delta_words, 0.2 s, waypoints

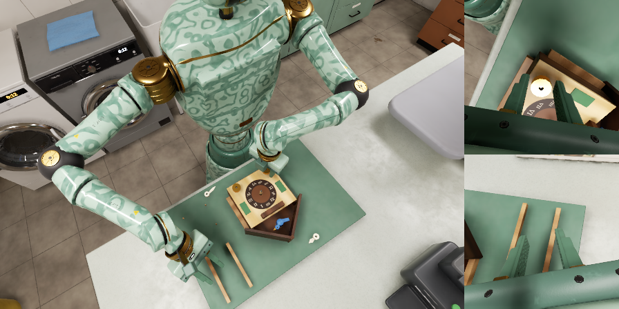R -98 712 22, 53 76 -38, -58 0 -81, 39. L 65 720 324, 0 100 0, 76 0 -65, 36. Base. Camera 808, -6 88 47, 100 7 0

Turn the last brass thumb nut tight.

R right 0 L right 0 ccw 3 B500500500
